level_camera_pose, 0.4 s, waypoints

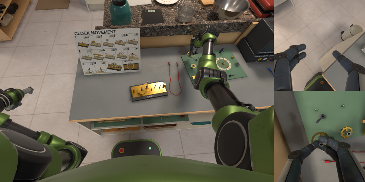R 402 735 683, 0 100 0, 8 0 -100, 0, tips 0 -8 146, 12 8 147, -12 6 147. L -559 587 252, -41 84 36, 66 0 75, 67, tips 0 43 145, 12 -41 147, -12 -41 147. Base. Camera 822, 0 90 44, 100 0 0
R600684421500600500508500400000t500500500i500500500m500500500 L360647313459584536566500575067t500500500i500500500m500500500 B500500500

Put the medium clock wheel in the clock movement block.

R575673398504595532526530408000t500505498i500496498m500496498 L360647313459584536566500575066
